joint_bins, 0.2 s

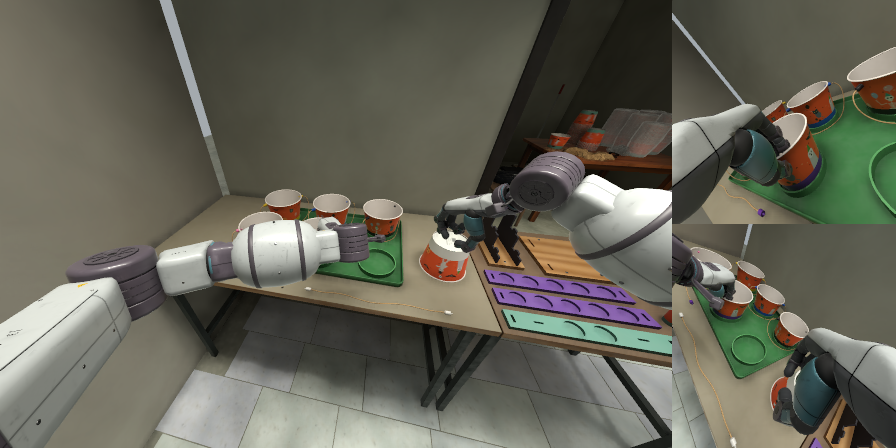R joints 75 64 -38 117 66 -76 23, 691 -313 1027, -1 -1 -100, 94 34 -1, 10, tips 24 37 133, 26 80 135, 8 54 92. L joints 97 26 -86 102 14 -100 97, 811 28 914, 33 16 -93, -84 -41 -37, 0, tips 21 -48 153, 33 -69 155, 9 -68 154. Torso joints 443. Base. Head 0 35. Camera 222 0 1415, 82 0 -57, 0 -100 0

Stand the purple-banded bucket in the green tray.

128 128 128 128 128 128 128 23 128 128 128 128 128 128 128 128 128 128 128 128 128 128 128 128 6 128 130 128 128 126 128 128 126 128 128 128 128 128 128 128
